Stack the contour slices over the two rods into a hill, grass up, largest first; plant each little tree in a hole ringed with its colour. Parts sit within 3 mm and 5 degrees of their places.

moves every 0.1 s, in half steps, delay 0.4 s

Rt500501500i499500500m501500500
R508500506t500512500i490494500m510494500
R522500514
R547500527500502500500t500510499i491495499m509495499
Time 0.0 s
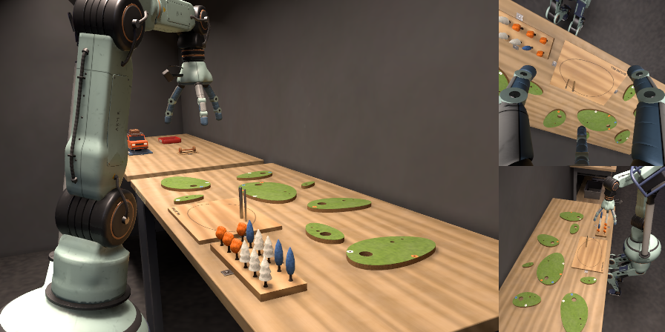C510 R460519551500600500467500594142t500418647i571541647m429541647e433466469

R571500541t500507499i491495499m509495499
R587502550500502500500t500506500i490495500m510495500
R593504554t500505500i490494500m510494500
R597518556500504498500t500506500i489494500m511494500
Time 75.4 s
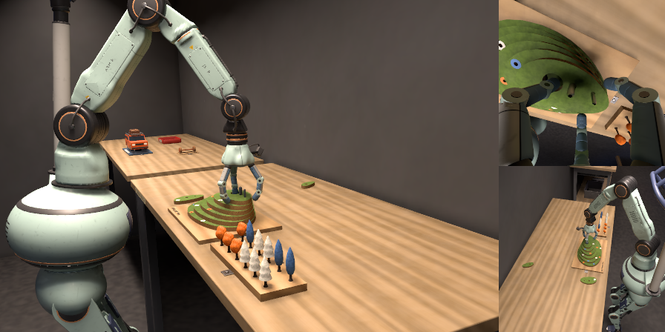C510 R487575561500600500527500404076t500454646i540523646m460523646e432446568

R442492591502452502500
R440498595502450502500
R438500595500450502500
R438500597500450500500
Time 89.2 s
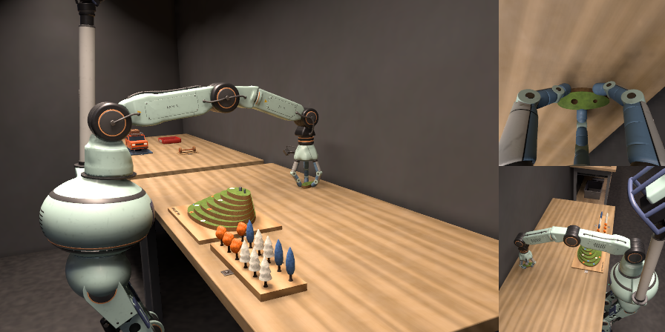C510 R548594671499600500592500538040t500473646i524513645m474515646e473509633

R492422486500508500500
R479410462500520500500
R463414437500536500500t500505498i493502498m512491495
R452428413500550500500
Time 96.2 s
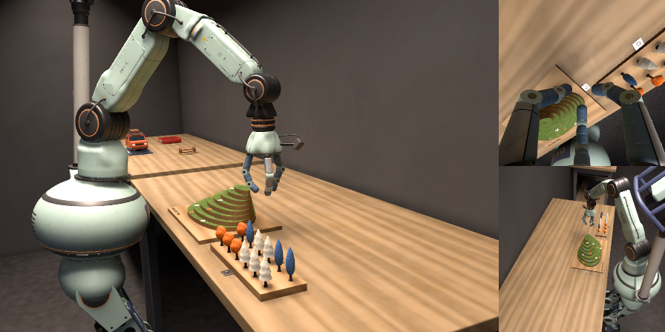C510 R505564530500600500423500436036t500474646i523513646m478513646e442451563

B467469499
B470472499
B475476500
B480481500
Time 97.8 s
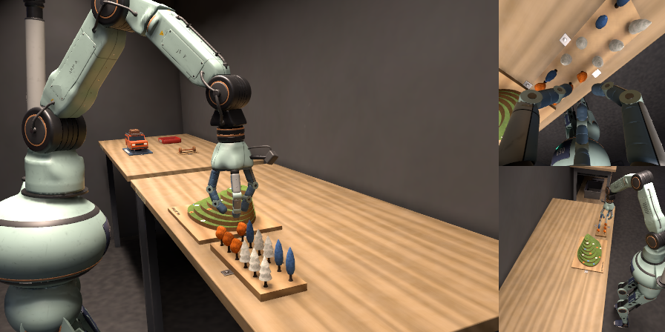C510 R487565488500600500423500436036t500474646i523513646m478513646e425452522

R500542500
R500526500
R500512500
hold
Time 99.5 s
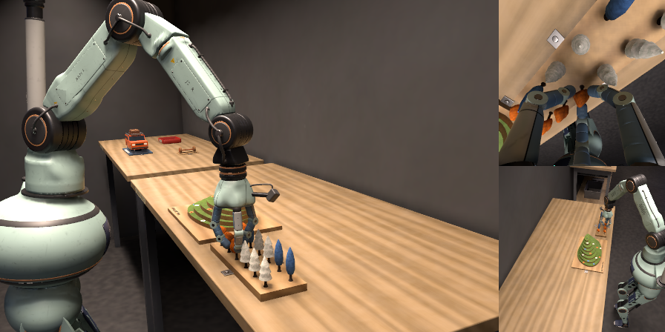C510 R487584488500600500423500436024t500481647i516509647m482511647e433461518

R500500500
hold
Ri492498497m508494496
hold
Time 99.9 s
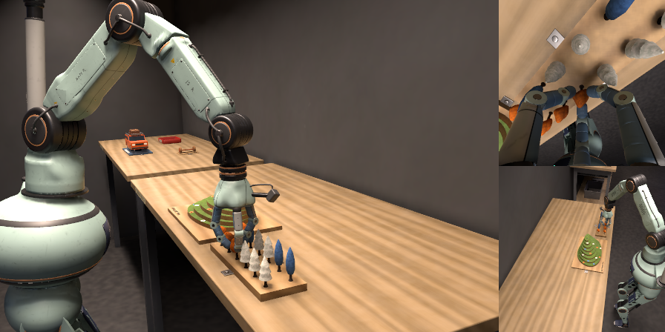C510 R487584488500600500423500436022t500481646i516508646m483510646e433461518

R500498500
R500486500
R500470502
R496448508
R492430518500498500500
R481424544500494500500
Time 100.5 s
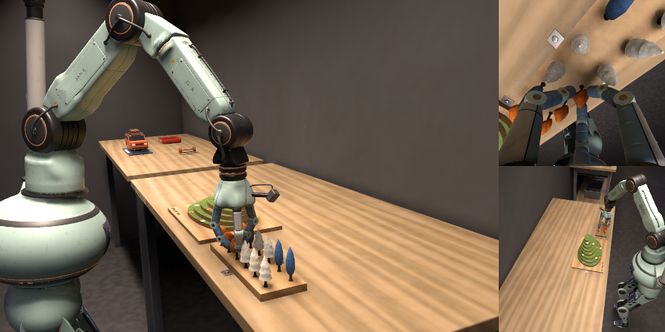C510 R487584488500600500423500436022t500481646i516508646m483510646e433461518

R471432571500490500500t500506498i491498496m509493495
R464456591500486502500
R458478601500486502500t500507497i489497495m510492494
R456492605502486500500t500509497i488496495m512492494
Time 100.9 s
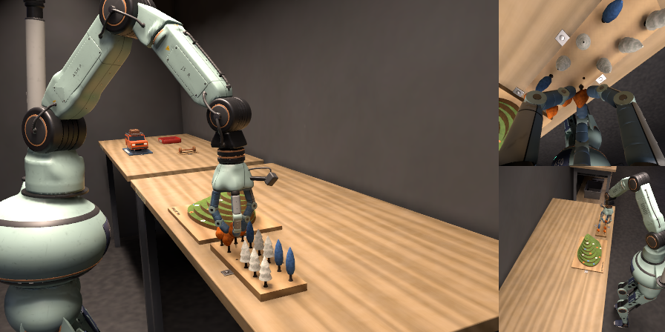C510 R487574490501600500423501436022t500481646i516508646m483510646e428454521

R456498607502484500500t500509496i488496494m513492493
R456500609502484502500
R458500607502486502500
R458500607502486500500m513491493
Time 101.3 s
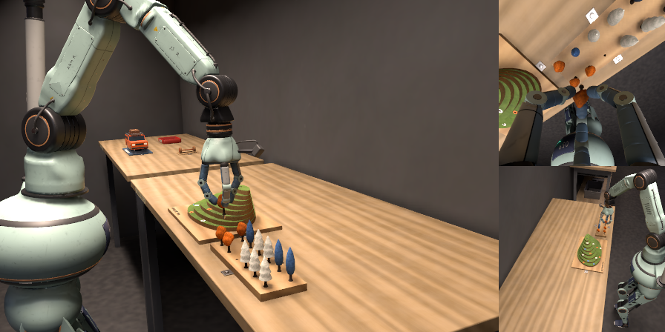C510 R479563509500600499429500429022t500481646i515508646m483510646e417444533

R456500607502484500500
R456502607502486500500
R458504607502486502500
R460520605502486502500
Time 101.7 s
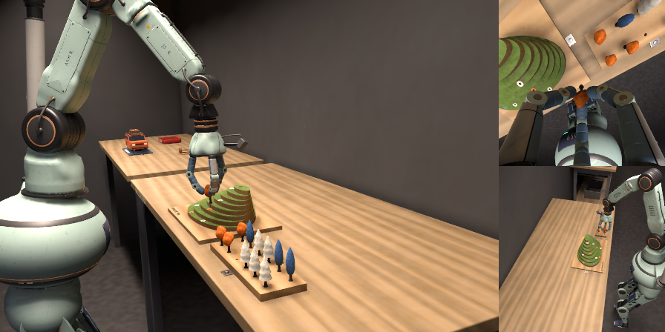C510 R469563532500600500438500422021t500481646i515508645m483510646e409438543

R460538601502486500500
R466552587502488500500
R473558569502490500500
R483550542
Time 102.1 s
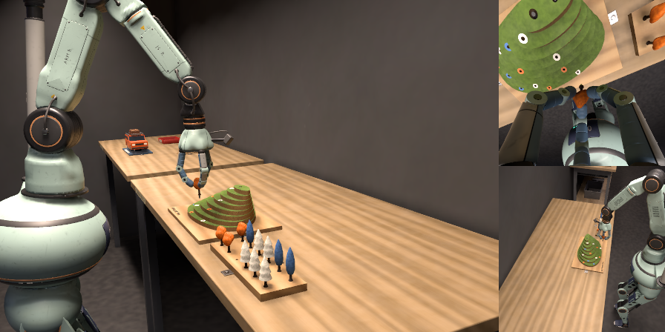C510 R458563556501600500447500415021t500481646i515508645m483510646e401435551

R492534520502498502500
R498516506t500507497i490498496m511492494
Rt500505498i492499497m509493495
hold
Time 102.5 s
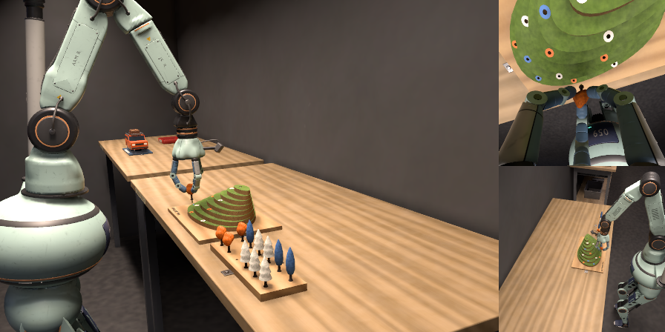C510 R450573574501600500456500410021t500481646i515508645m483510646e406438558

hold
R500506500
R500512500
R500514500
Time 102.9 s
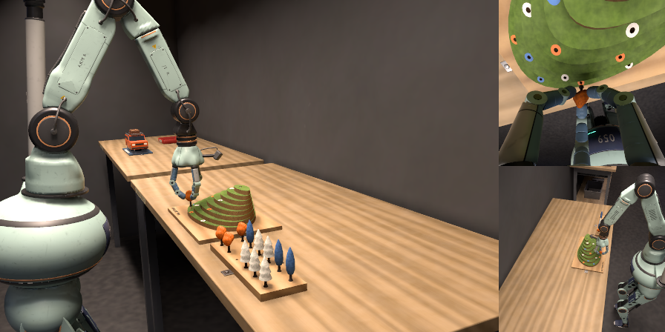C510 R449578577500600501456500410022t500481646i515509646m482510646e409440561

R502512500
R502508500
R500504500
hold
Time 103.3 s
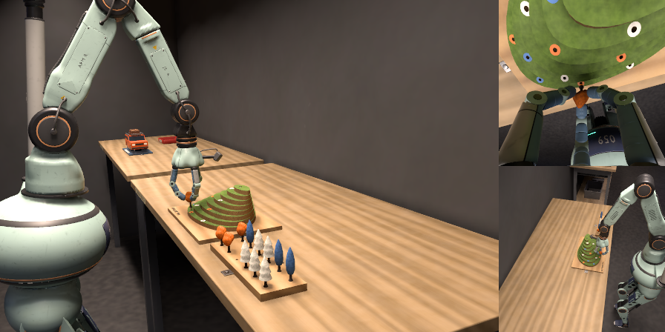C510 R449579577500600501456501410022t500481646i515509646m482510646e411441561

Ri493498497m511494495
hold
R500504500
R502510500t500504498i495499498m508495496
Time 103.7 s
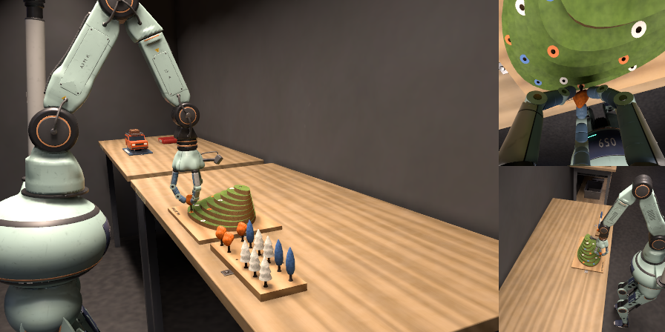C510 R450581577500600501456501410022t500481646i515509646m482510646e412442562

Rt500501499i498500499m503498499
Rt500499500i501501500m499500500
Rt500497500i503502500m497501500
Rt500496500i504502500m496502500
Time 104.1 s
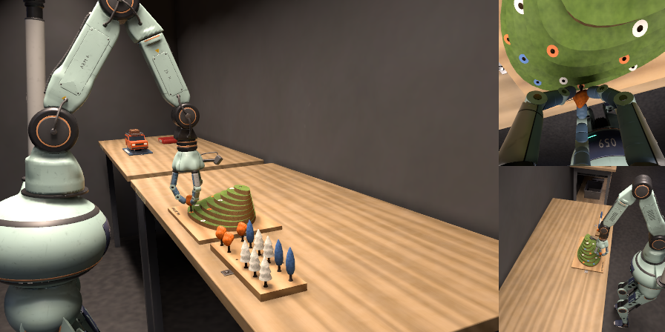C510 R449582577500600501456501410022t500481646i515509646m483510646e412442562

hold
Rt500497500i504502500
hold
Rt500498501i502501501
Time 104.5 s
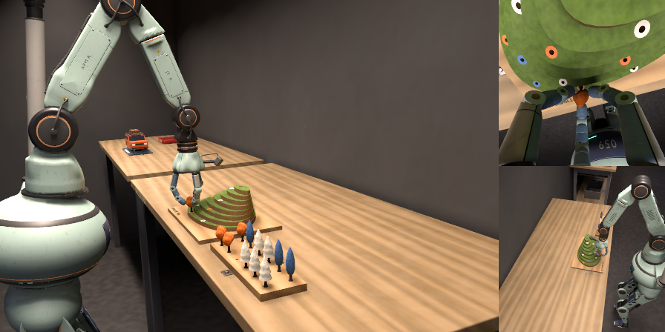C510 R450582577500600501456501410027t500479646i517510646m481511646e413442562

hold
Ri501500501
hold
hold
R500486500
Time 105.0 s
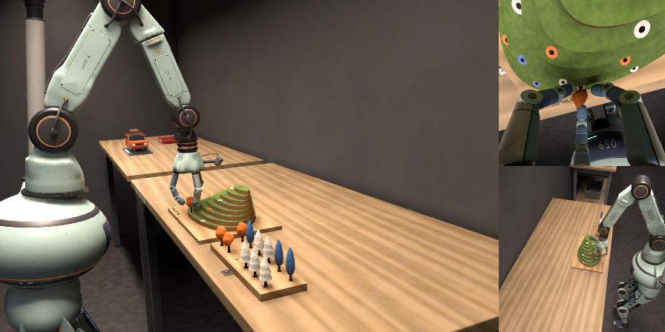C510 R450582577500600501456501410035t500474647i522513647m478512646e413442562

R500474498
R506466484500502500500
R513468466500504500500
R525480438500508500500
R534494413498510500500
R540500399498512500500
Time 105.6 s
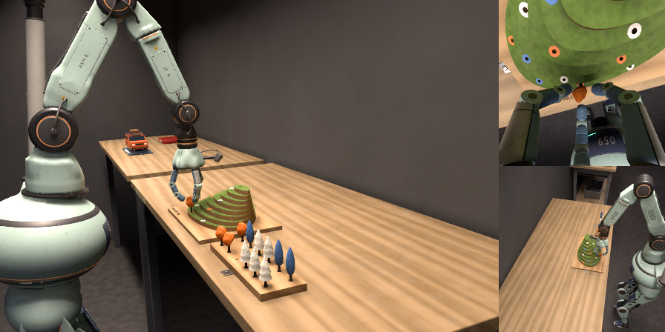C510 R450579577500600501456501410035t500474647i522513647m478512646e411441561

R544502393500514500500
R544500391498514500500
R544500389498514500500
R546502389498514498500
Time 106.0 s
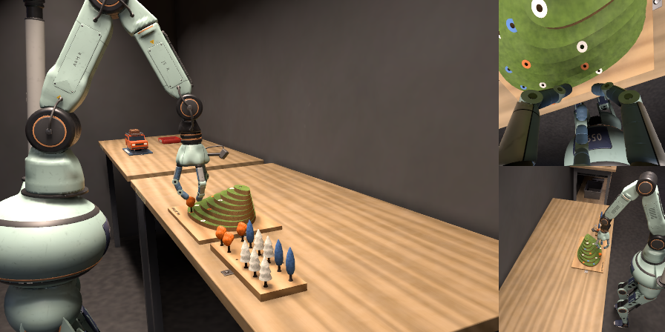C510 R456575561500600501451501413035t500474647i522513647m478512646e409439555

R544502389498514500500
R544500389498514500500
R544502391498514498500
R542504397498514498500
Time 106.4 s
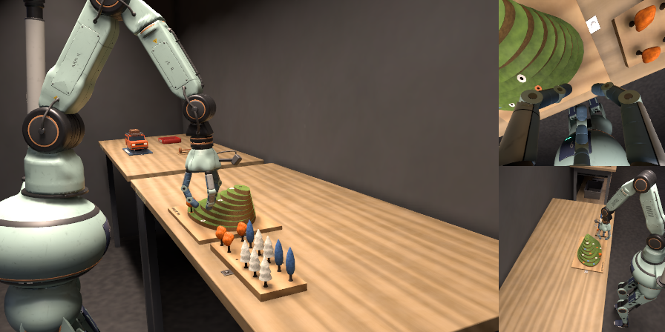C510 R466575538500600501442501419035t500474647i522513647m478512646e415442545

R538510407498512500500
R529528429498510500500
R519542454
R512540478
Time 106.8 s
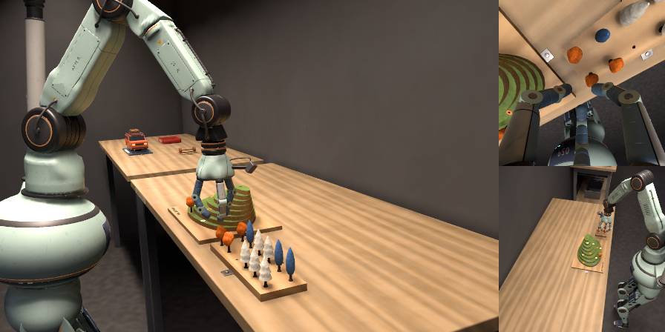C510 R476575514500600501433501426035t500474647i522513647m478512646e422446534

R504530494498502500500
R500516502
hold
hold
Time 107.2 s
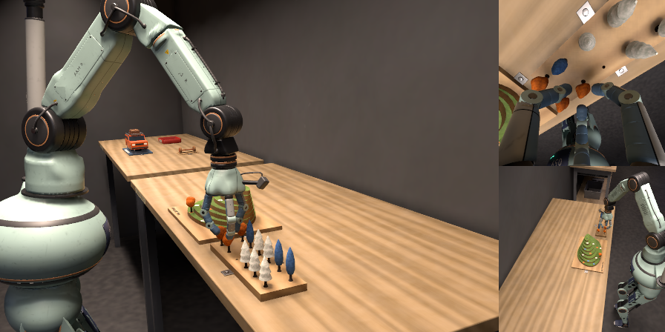C510 R482582500500600501429501430035t500474647i522513647m478512646e429454525

R498500500
Rt500506500i494497500m505498500
R500500500t500503500i498499499m501500500
Rt500505498i493496497m506497498
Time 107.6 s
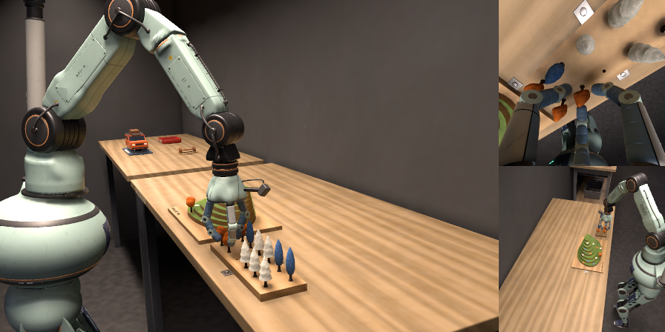C510 R482585500500600500428500430035t500474647i522513647m478512646e431456524

Rt500505500i495497500m504498500
Ri497498501m503498501
Rt500501500i499500500m501499500
Rt500504497i494497496m506496496
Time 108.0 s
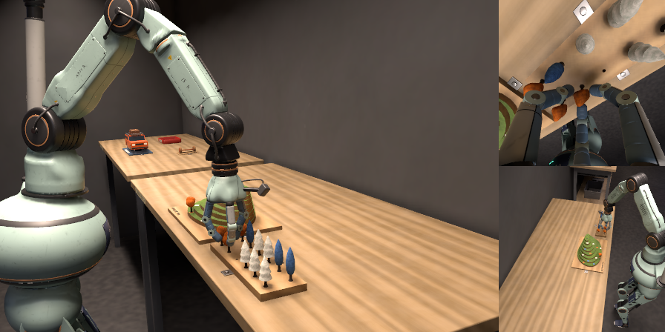C510 R482585500500600500428500430029t500478647i519511646m480512646e431456524

Rt500508495i489493493m512493493
Rt500509495i489493493
Ri489494494
hold
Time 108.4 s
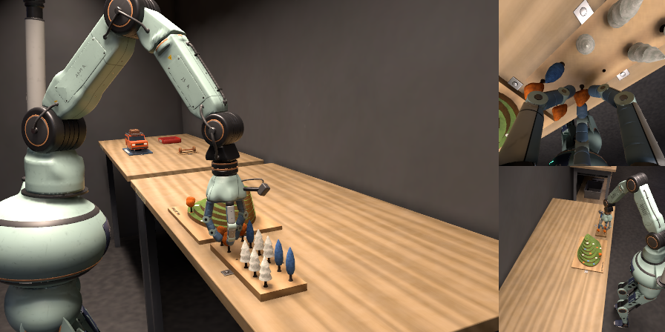C510 R482584500500600500428500430025t500480647i517510647m482511647e431456524

Rt500508497
Ri490494495
R500498500
R500484500
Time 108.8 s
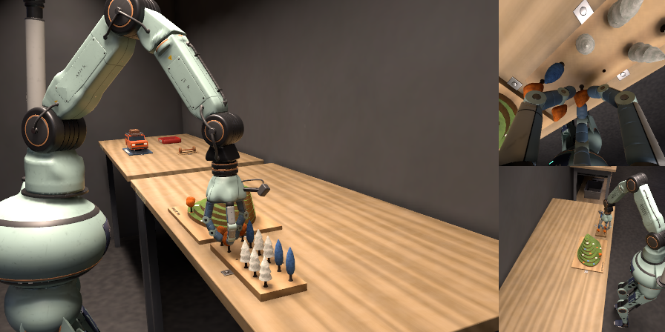C510 R482585500500600500428500430022t500481645i516509645m483510645e431456524

R500464502
R498440512500498498500
R495424528500494500500
R493422560500490500500
R490436590500486500500
R486462612500482502500
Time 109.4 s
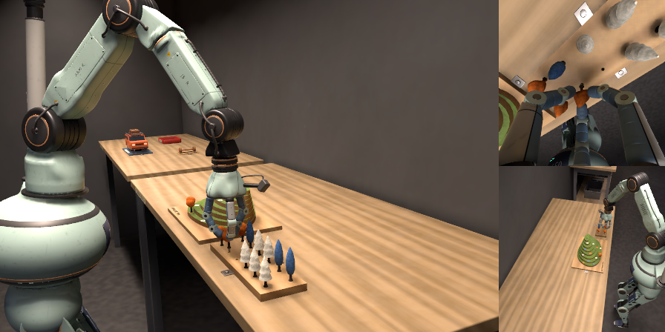C510 R482581500500600500428500430022t500481646i516509645m483510645e429454525

R484486622502480502500
R486498622502480500500
R484500624502480500500
R484500624502480500500
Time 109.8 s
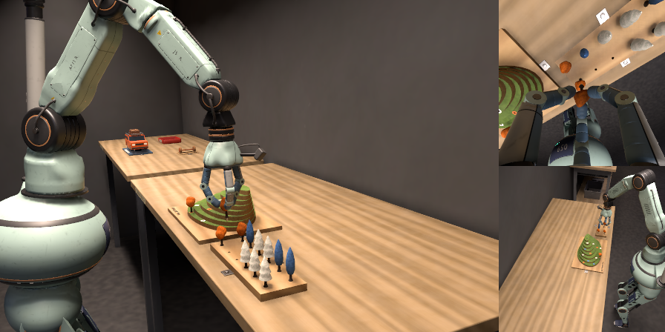C510 R480565512501600500434501425022t500481646i516509645m483510645e419444534

R486500622502480502500
R486502624502480502500
R486502624502480500500
R484500624502480500500
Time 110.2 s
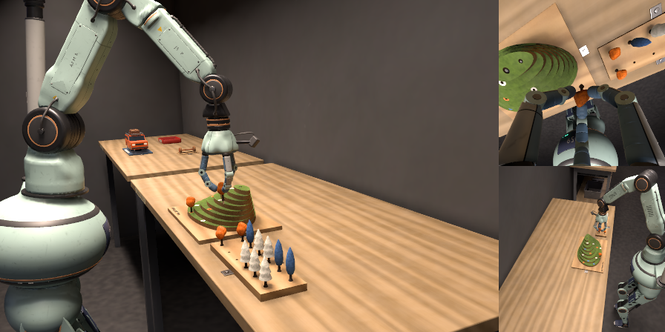C510 R477563540501600500446500416022t500481646i516509645m483510645e413441545

R484502624502480500500
R486516624502480500500
R488532620502480500500
R488552606502482500500
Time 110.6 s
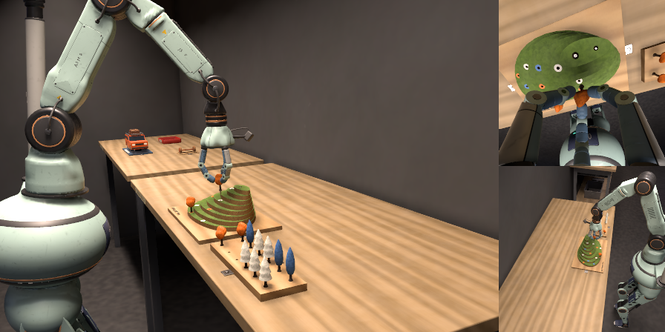C510 R473563567500600500460500409022t500481646i516509645m483510645e411440555

R492562586502486500500
R495556556502492500500
R499538526502496500500
R500518508
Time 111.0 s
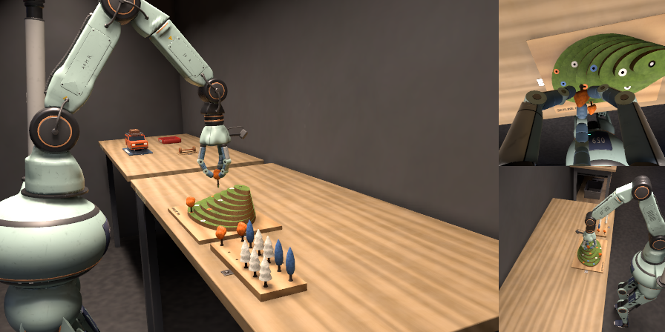C510 R469566594501600500474500403022t500481646i516509645m483510645e413443566

R500506502
hold
hold
R498506498
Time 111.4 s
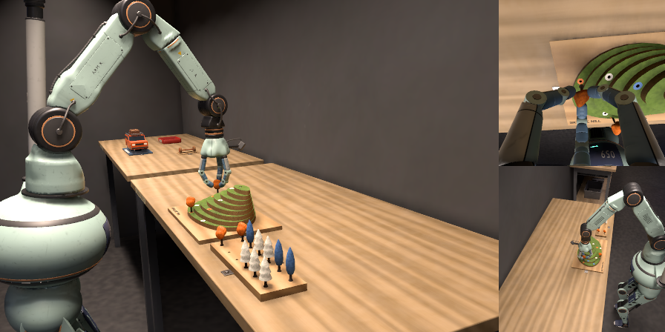C510 R467577607500600500481500402022t500481646i516509645m483510645e419450575

R498512498
R498514498
R500512498
R500508500
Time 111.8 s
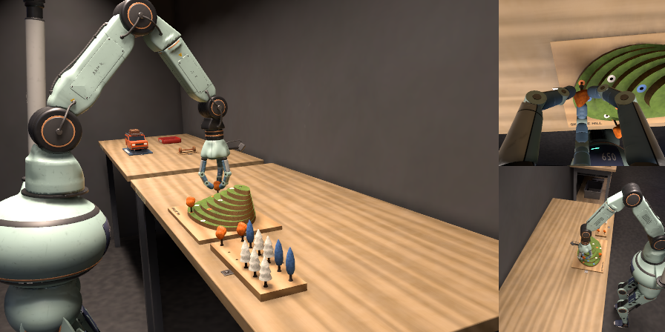C510 R467578607501600500481501402022t500481646i516509645m483510645e419450575

hold
hold
hold
R500506500
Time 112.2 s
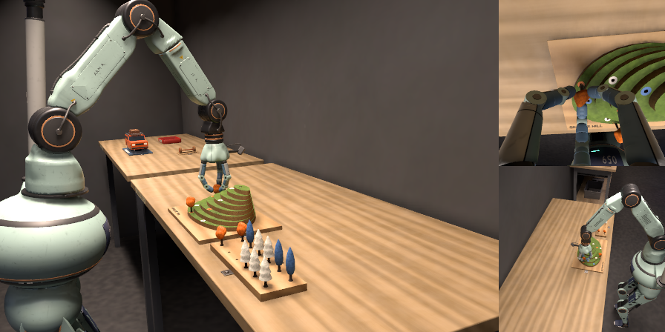C510 R467581607500600500481501402022t500481646i516509645m483510645e421451575

R500510500t500506497i492496496m508495496
R500508500t500502499i497499499m503498499
Rt500499500i501501500m499501500
Rt500497500i503501500m497502500
Rt500497500i503501500
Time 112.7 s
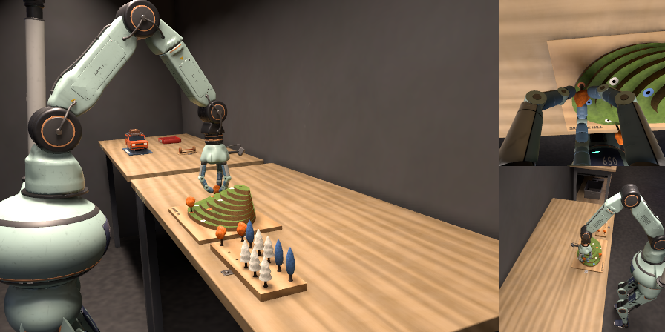C510 R467582607501600500481501402022t500481646i516509645m483510645e421452576

Ri502501500
Rt500498500i502502500m498501500
Rt500498501i502502501m498501501
Rt500498501i502502501
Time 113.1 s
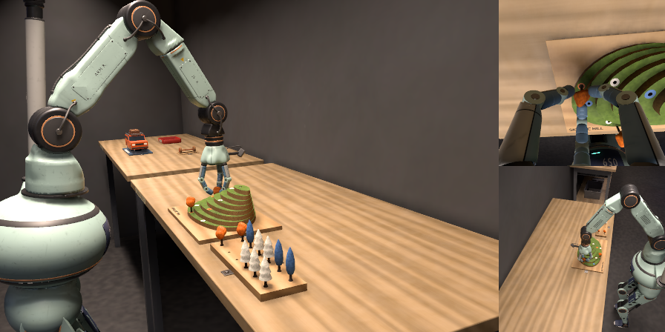C510 R467582607501600500481501402027t500478646i518510645m481511646e421452576

Ri502501501
Rt500499500
R500496500m499500500
R500484500
R500468496500498500500
R502450480500490500500
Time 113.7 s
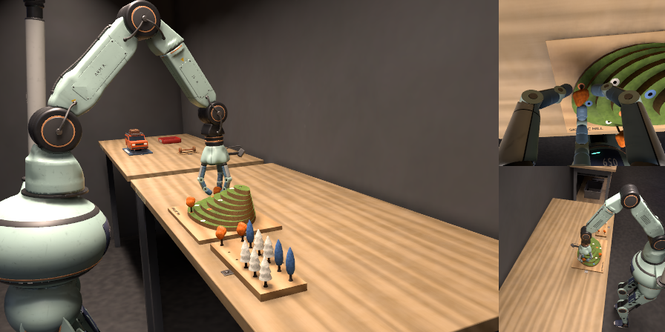C510 R467582607500600500481501402034t500475647i521513646m478513646e421452576

R505438458500480500500
R509448426500468500500
R510466402500456500500
R510484388498450502500
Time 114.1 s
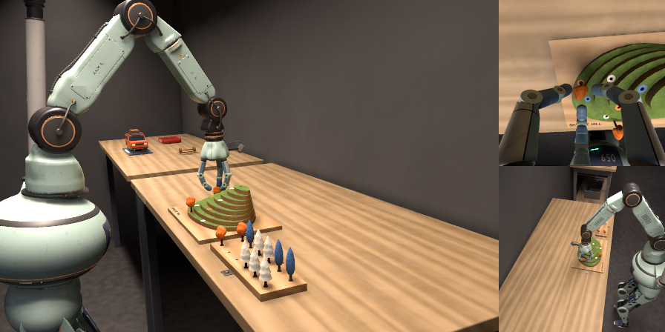C510 R467577606501600501483501401035t500474646i522513646m478513646e420450575

R510494382498448502500
R512500380498446500500
R512500380498446500500
R512502380498446500500
